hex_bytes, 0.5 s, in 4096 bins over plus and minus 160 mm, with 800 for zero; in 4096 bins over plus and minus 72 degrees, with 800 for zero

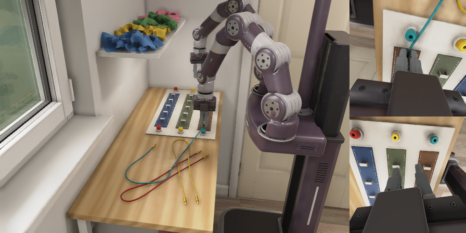R 131 583 1632, 0 100 0, 100 0 9, 29. L 131 667 1236, 1 100 -1, -99 1 17, 8. Base. Camera 713, 0 46 89, 100 0 0

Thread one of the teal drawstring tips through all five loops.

800800800800800800AFA7927FF8F58047F37F2FED800800800
